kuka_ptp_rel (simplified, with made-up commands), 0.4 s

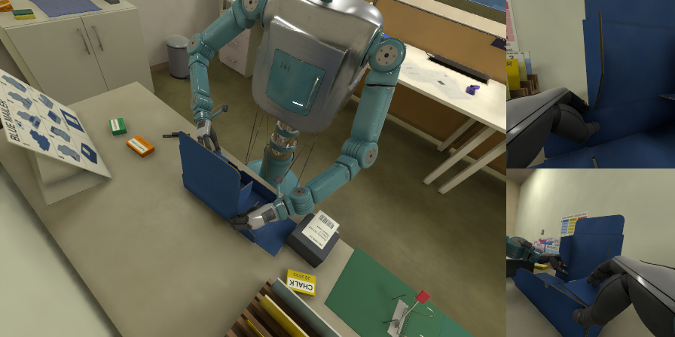R joints 24 46 -55 102 11 0 66, 453 -89 82, 19 72 -67, 85 22 48, 55, tips 15 12 124, 21 81 125, 4 84 125. L joints 28 20 -30 69 83 -19 -15, 598 114 46, 26 -69 -68, -94 -1 -35, 0, tips 18 -44 122, 22 -57 125, 8 -54 123. Torso joints 334. Base. Camera 902 276 728, -58 -27 -77, -56 81 15

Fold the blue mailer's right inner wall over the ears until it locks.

R: PTP_REL {A1 -1.76, A2 -0.28, A3 1.95, A4 2.89, A5 0.17, A6 -5.28, A7 0.25}
R: GRIP(56.4)
R: SET_thumb({thumb_x 0.6, thumb_y -3.0, thumb_z 0.1})
R: SET_index({index_x 0.0, index_y 2.1, index_z 0.8})
R: SET_middle({middle_x 0.2, middle_y 1.7, middle_z 1.1})
L: PTP_REL {A1 -0.14, A2 0.12, A3 0.00, A4 0.25, A5 -0.14, A6 0.03, A7 0.21}
